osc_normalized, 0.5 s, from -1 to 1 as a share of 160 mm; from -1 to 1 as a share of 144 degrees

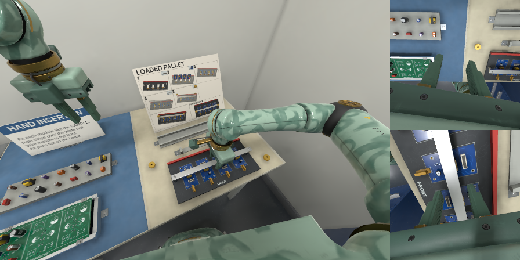R 365 -130 65, 1 0 -100, 98 20 1, 41. L 454 234 275, 0 0 -100, 1 -100 0, 41. Base. Head -10 50. Camera 152 -13 522, 63 -11 -77, -17 -98 0

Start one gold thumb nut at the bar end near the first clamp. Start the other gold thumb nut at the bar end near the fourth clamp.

[-0.004, -0.584, 0.144, -0.003, -0.001, 0.180, 0.25, -0.095, -0.311, -0.489, 0.002, -0.001, 0.030, 0.25, 0.000, 0.000, 0.000, 0.000, 0.000]
